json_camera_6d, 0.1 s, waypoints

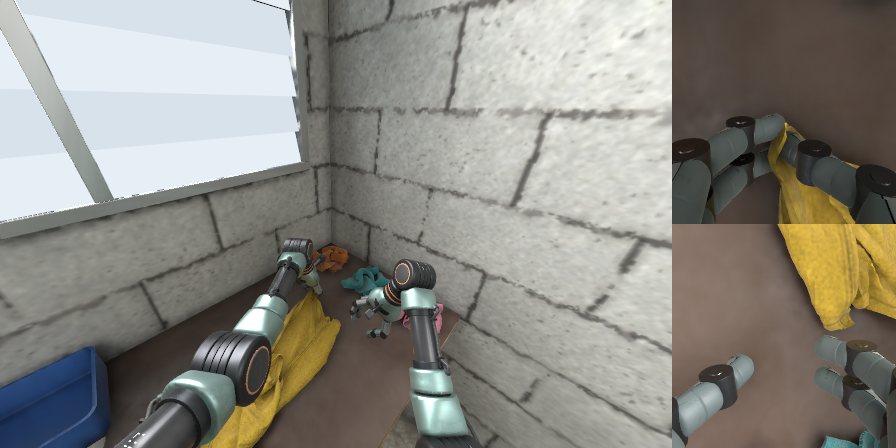R 79 285 640, -42 72 56, -61 -68 41, 40, tips 0 -29 145, 12 28 146, -12 28 147. L -80 237 800, 11 69 71, 71 45 -55, 0, tips 0 3 142, 12 -7 145, -12 -7 144. Base. Head 0 28. Camera 621, 0 -88 -47
{"right": {"position": [0.079, 0.285, 0.640], "rotation": [-0.667, 0.171, -0.725, -0.614, -0.677, 0.406], "gripper": 0.040, "thumb": [0.000, -0.029, 0.145], "index": [0.012, 0.028, 0.146], "middle": [-0.012, 0.028, 0.147]}, "left": {"position": [-0.080, 0.237, 0.800], "rotation": [0.697, -0.564, 0.443, 0.708, 0.447, -0.547], "gripper": 0.000, "thumb": [0.000, 0.003, 0.142], "index": [0.012, -0.007, 0.145], "middle": [-0.012, -0.007, 0.144]}, "base": [0.000, 0.000, 0.000], "head": [0.001, 0.487]}

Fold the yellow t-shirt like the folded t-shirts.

{"right": {"position": [0.059, 0.280, 0.671], "rotation": [-0.666, 0.124, -0.735, -0.630, -0.622, 0.465], "gripper": 0.036, "thumb": [0.000, -0.027, 0.145], "index": [0.012, 0.027, 0.147], "middle": [-0.012, 0.026, 0.147]}, "left": {"position": [-0.081, 0.238, 0.799], "rotation": [0.697, -0.564, 0.443, 0.708, 0.447, -0.547], "gripper": 0.000, "thumb": [0.000, -0.017, 0.128], "index": [0.012, 0.013, 0.134], "middle": [-0.012, 0.011, 0.135]}, "base": [0.000, 0.001, -0.001], "head": [0.001, 0.490]}
